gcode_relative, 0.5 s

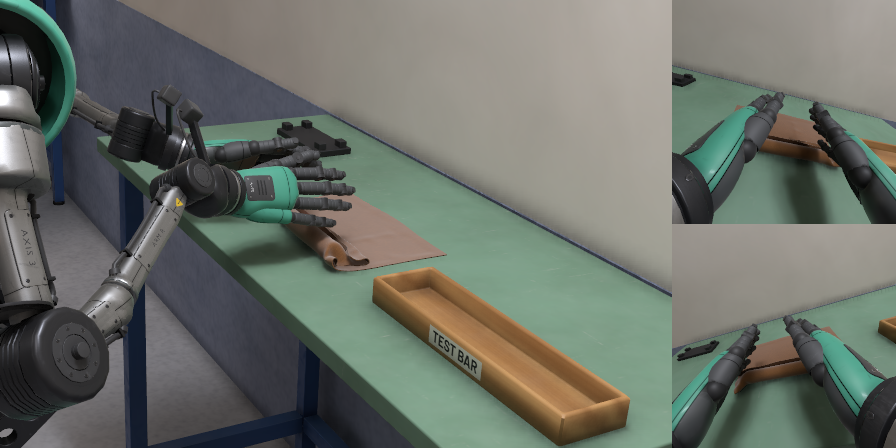R 460 -55 922, 41 73 -55, 91 -38 18, 29, tips 56 104 74, 27 143 97, 4 153 102, -18 145 98, -40 120 89. L 467 -51 921, 37 -75 -54, -93 -32 -19, 30, tips 55 -104 75, 27 -143 96, 4 -153 102, -18 -145 98, -40 -123 86. Base. Camera -148 -1313 1427, 46 81 -36, 88 -48 5

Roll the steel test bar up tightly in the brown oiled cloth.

T1 G91 G1 X-1.7 Y2.5 Z-2.8 A0.8 B-0.5 C0.1 S29.4
T2 G91 G1 X-1.3 Y-2.5 Z-2.0 A-0.8 B-0.3 C0.1 S30.0
